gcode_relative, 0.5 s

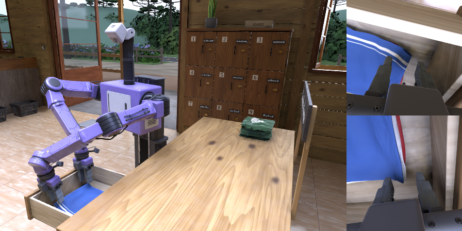R 353 -13 718, -1 10 -99, 21 -97 -10, 41. L 526 25 715, -19 6 -98, 22 -97 -11, 41. Base. Camera 945 1027 1414, -75 -59 -29, -63 78 2

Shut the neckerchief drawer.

T1 G91 G1 X-2.6 Y13.3 Z58.5 A-2.5 B-0.6 C0.1 S40.5
T2 G91 G1 X-3.3 Y11.6 Z60.3 A-2.9 B-0.8 C0.0 S41.2
